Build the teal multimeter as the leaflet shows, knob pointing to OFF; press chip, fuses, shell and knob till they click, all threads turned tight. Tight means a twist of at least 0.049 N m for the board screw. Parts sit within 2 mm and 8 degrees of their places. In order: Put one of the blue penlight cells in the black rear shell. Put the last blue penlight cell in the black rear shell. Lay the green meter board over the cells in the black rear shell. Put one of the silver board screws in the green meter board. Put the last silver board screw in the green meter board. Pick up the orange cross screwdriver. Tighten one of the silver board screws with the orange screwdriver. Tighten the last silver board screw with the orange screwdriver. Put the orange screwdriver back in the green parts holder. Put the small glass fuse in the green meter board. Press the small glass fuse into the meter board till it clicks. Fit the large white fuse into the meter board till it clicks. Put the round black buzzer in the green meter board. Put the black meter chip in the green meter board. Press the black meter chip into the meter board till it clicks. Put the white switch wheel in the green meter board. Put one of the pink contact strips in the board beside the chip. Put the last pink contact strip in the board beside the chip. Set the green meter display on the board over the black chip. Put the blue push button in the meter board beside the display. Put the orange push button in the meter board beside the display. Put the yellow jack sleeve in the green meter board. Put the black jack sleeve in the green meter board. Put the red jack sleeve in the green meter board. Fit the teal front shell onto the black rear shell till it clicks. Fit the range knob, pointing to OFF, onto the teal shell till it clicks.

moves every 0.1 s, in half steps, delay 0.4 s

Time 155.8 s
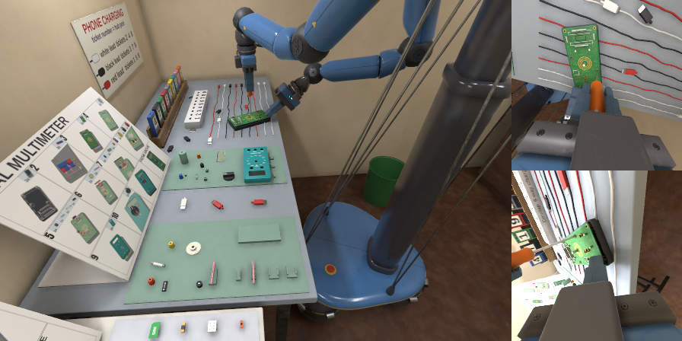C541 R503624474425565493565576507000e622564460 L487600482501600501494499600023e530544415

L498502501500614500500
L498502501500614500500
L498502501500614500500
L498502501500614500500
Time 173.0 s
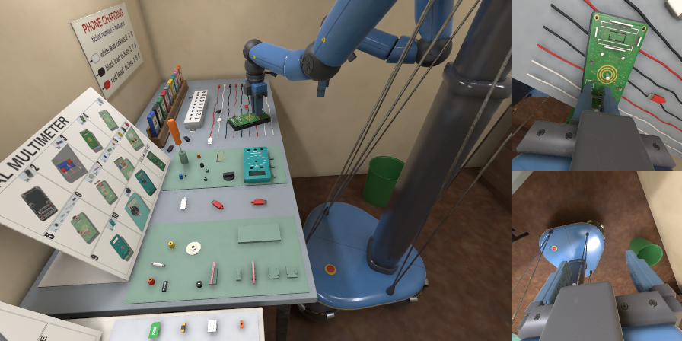C541 R561608490500600501536499593094e629560448 L494621473500600500456500590019e536552406

L502504499500498500500
L502506499
L502506499
L500508500
hold
L500502500
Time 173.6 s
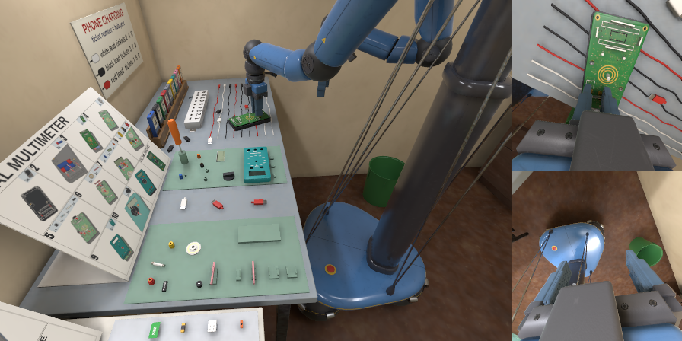C541 R561608490500600501536500593094e629560449 L494622473500600500455500589019e536552406

hold
hold
hold
L499504498
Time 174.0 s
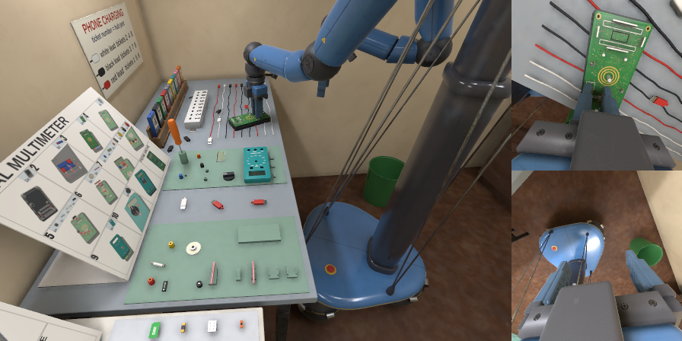C541 R561608490500600501536500593094e629560449 L494623473500600500455500589019e536552406

L499506498
L500508500
L500508500
L500510500
hold
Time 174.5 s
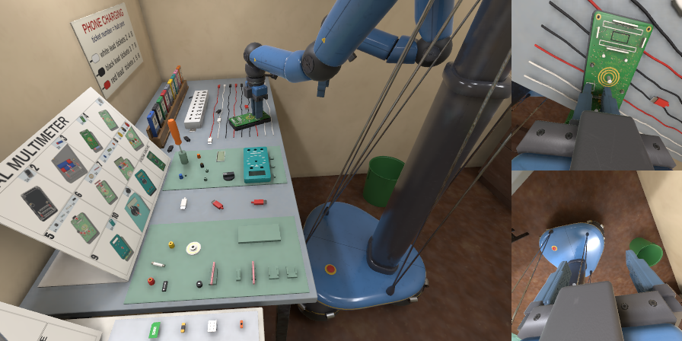C541 R561608490500600501536500593094e629560449 L494624473500600500455500589019e536552406

L500512500
hold
hold
L499516498
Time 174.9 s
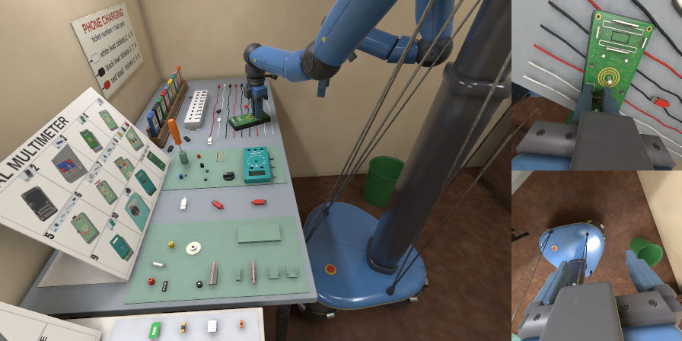C541 R561608490500600501536499593094e629560448 L494624473500600501455500589019e536551407

L499518498
hold
L500520500
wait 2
L501510497
L501502497498500501510
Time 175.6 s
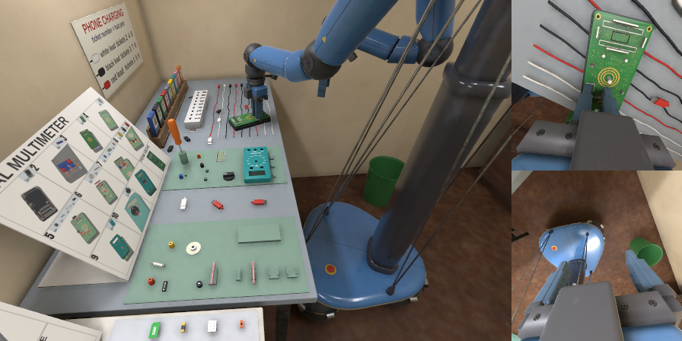C541 R561607489500600501536499593094e629560448 L494624473500600501455499589019e536551407

L501500497498500501506
hold
hold
L500498500
hold
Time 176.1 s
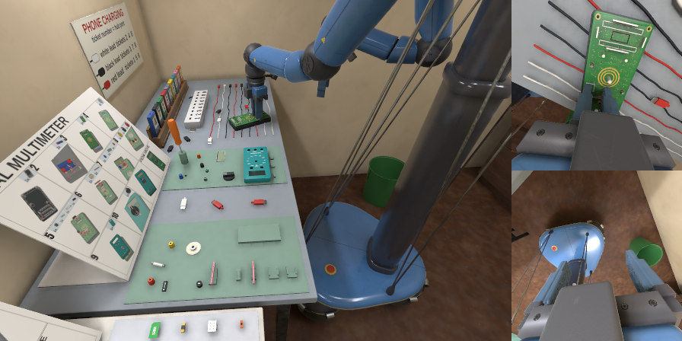C541 R561608490500600500536500593094e629560449 L494624473500600500455500590024e536552406

hold
L500498500
L500494500
hold
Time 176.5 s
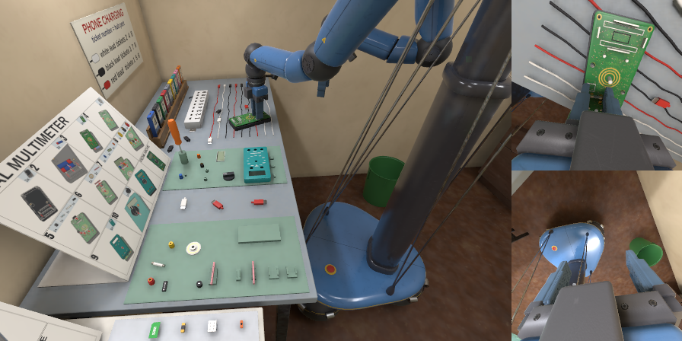C541 R561608490500600501536499593094e629560449 L494624473500600500455500589025e536552406

hold
hold
hold
L500492500
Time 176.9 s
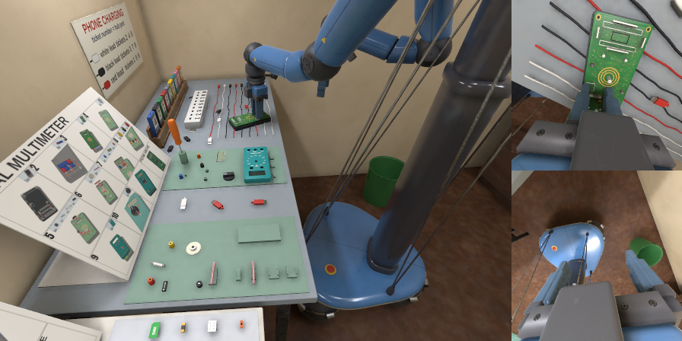C541 R561608490500600500536500593094e629560449 L494623473500600500455500589025e536552406

L500486500
L501490497
L502496495
L502500495
hold
